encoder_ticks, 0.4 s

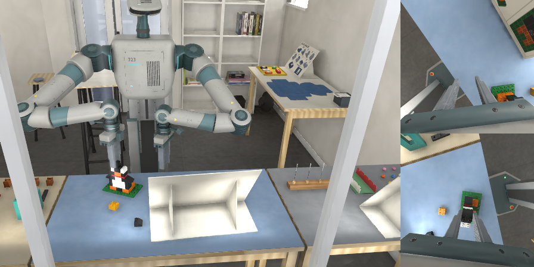R joints 63 38 -80 130 -110 98 26, 432 -142 147, 0 0 -100, -89 45 0, 31. L joints 58 28 -90 133 59 -98 166, 364 76 86, 0 0 -100, 90 -44 0, 49. Torso joints 809. Base. Camera 1714 17 934, -88 15 -45, 15 99 3
2770,2479,1141,3532,793,3164,2341,31,2712,2366,1025,3557,2719,938,3939,49,809,0,0,2048

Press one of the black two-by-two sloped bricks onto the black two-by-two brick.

2770,2474,1140,3529,792,3165,2343,21,2712,2366,1025,3557,2720,939,3939,49,809,0,0,2048
